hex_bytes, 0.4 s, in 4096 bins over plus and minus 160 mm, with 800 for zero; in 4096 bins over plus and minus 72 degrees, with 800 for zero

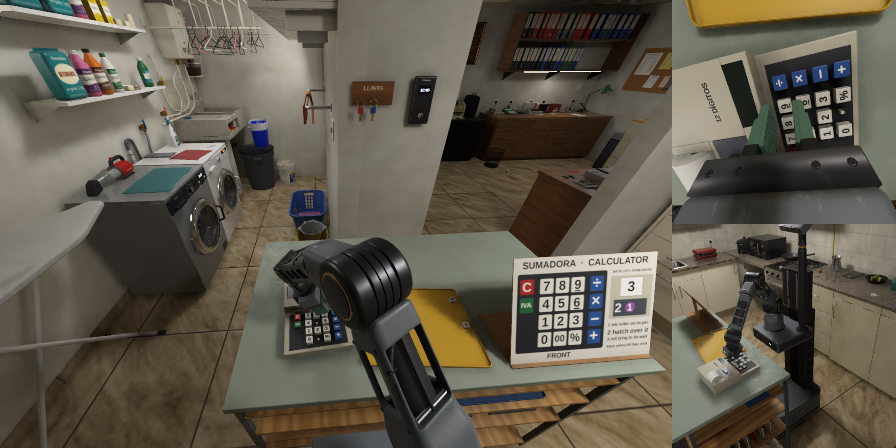R -44 620 448, 39 92 4, 11 0 -99, 23. Base. Camera 702, 0 57 82, 100 0 0

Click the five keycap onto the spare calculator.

D777BB8A273C7CE9DDC20800800800
